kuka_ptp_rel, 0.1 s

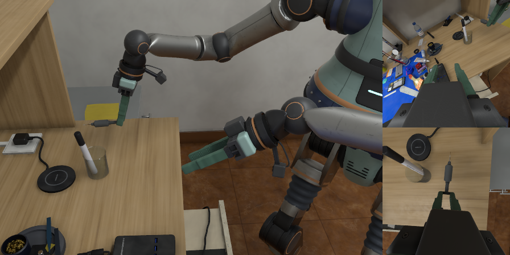R joints 3 50 19 91 43 -92 39, 406 -562 111, 27 -13 -95, -77 -63 -13, 18. L joints 81 1 -98 85 -143 38 -140, 491 -217 213, 49 -68 -56, -87 -43 -24, 42. Torso joints 359. Camera 892 135 697, -60 -53 -60, -66 75 0

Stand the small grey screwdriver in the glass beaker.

R: PTP_REL {A1 1.71, A2 -0.23, A3 0.89, A4 -1.33, A5 1.61, A6 -1.71, A7 1.65}
R: GRIP(0.0)
